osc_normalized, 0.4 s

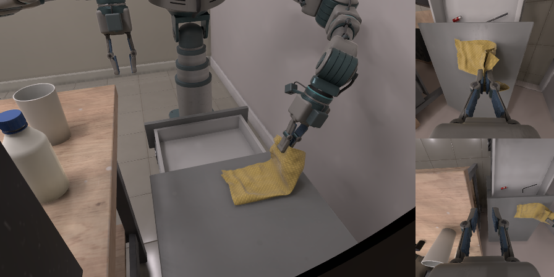R 388 -263 873, 15 -2 -99, 5 100 -1, 30. L 624 89 701, -2 -40 -92, 4 92 -40, 2. Camera 1078 -239 1139, -76 21 -61, 29 96 -3

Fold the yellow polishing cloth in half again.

[0.000, -0.003, -0.001, 0.000, 0.000, 0.000, 0.37, -0.014, -0.247, -0.004, 0.278, -0.022, 0.000, 1.00]
